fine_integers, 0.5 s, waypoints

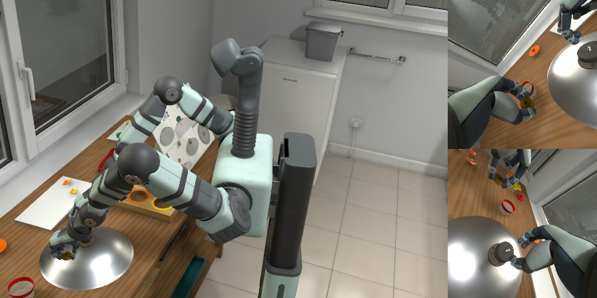R 522 28 139, 4 3 -100, 84 55 5, 28, tips 14 24 103, 19 66 105, 5 63 104, -9 34 54. L 519 200 157, -1 1 -100, -100 3 1, 20, tips 13 -22 104, 21 -54 106, 5 -55 105, -9 -36 47. Base. Camera 42 1144 1131, 5 -86 -51, -99 -10 7
52189,2773,13894,14865,27447,686,2810,1379,2387,10294,1913,6575,10519,506,6338,10361,-862,3376,5385,51863,20022,15684,-21849,22572,136,1997,1308,-2169,10396,2096,-5364,10554,537,-5488,10466,-862,-3648,4720,0,0,0

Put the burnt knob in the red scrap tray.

52881,4040,13075,16042,27081,-56,5551,1246,505,10413,2020,7328,10545,502,7321,10569,-857,3375,5472,51850,19983,15666,-21873,22548,146,536,1474,-3192,10127,1911,-4741,10377,513,-5027,10319,-861,-3657,4722,5,2,1
